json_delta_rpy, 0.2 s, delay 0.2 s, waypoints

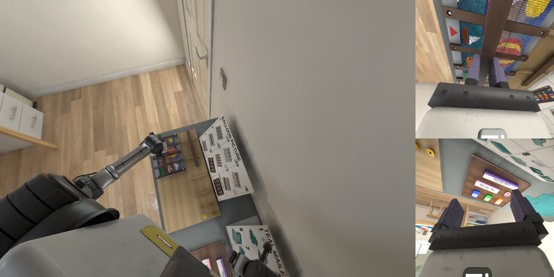R 74 -210 1077, -21 7 -98, -7 -100 -6, 94. L 260 400 900, 0 0 -100, 77 -64 0, 21. Base. Camera 206 31 1796, 30 20 -93, 56 -83 0

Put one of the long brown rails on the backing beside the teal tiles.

{"right": {"position": {"x": 0.2, "y": 0.0, "z": 0.0}, "rotation": {"roll": -0.1, "pitch": 0.0, "yaw": 0.0}}, "left": {"position": {"x": -49.4, "y": 39.4, "z": -9.9}, "rotation": {"roll": 0.1, "pitch": 0.1, "yaw": -0.5}, "grip": 0.00}, "base": {"forward": -0.3, "left": -0.3, "turn_left": 0.0}}
